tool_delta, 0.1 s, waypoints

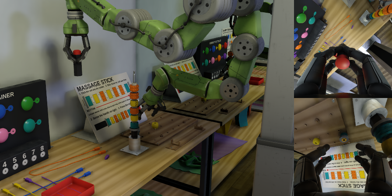R -9 544 1615, -35 83 43, -78 0 -63, 65, tips 18 -40 147, 18 41 147, -18 40 147, -18 -40 146. L -265 237 1351, 0 100 0, 100 0 8, 0, tips 18 7 146, 18 -7 146, -18 -9 146, -18 6 145. Base. Camera 1414, 0 28 96, 100 0 0

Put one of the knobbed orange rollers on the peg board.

R518496427500508498501t500500500i500500500m500499500r500500500 L500500500500500501500t499491496i502515492m502513494r502486493 B500500500
